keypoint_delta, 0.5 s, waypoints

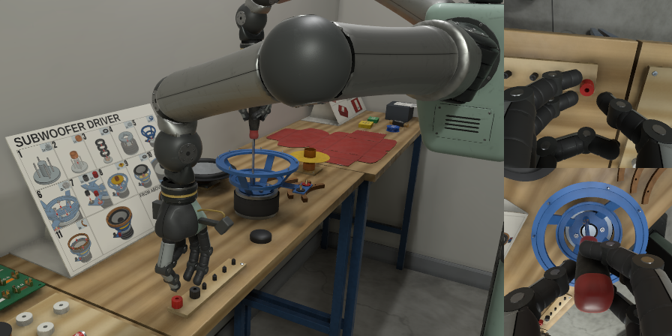R 12 272 1233, 5 100 -5, 98 -4 21, 25, tips 0 -19 146, 23 1 142, 0 23 150, -23 -1 141. L -108 458 748, 1 100 -1, -48 0 -88, 18, tips 0 18 145, 23 -15 147, 0 -17 146, -23 20 108. Base. Camera 1380, 1 32 95, 100 -3 0

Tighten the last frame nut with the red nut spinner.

R503502506510499509482500481t500512496i500495497m500493498r500497499 L501500501501500503497500495t500500500i500500500m500500500r500500500 B500500500
